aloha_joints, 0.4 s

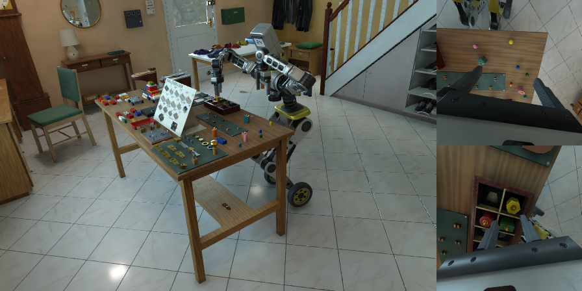R joints 135 60 -121 120 -67 87 103, 362 -250 905, 1 0 -100, -76 -64 -1, 46. L joints 141 67 -96 118 -50 115 -120, 279 275 1037, 0 0 -100, 0 100 0, 110. Torso joints 254. Base. Camera 1158 1874 1609, -30 -84 -45, -92 37 -8
[2.461, 1.166, -1.673, 2.061, -0.878, 2.010, -2.102, 1.00, 2.362, 1.039, -2.117, 2.087, -1.174, 1.526, 1.803, 0.42, 0.254, 0.000, 0.000, 0.000]

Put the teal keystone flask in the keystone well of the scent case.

[2.358, 1.206, -1.773, 1.865, -1.129, 1.994, -2.414, 1.00, 2.297, 0.742, -2.017, 2.082, -1.080, 1.396, 2.112, 0.42, 0.255, 0.000, 0.000, 0.000]
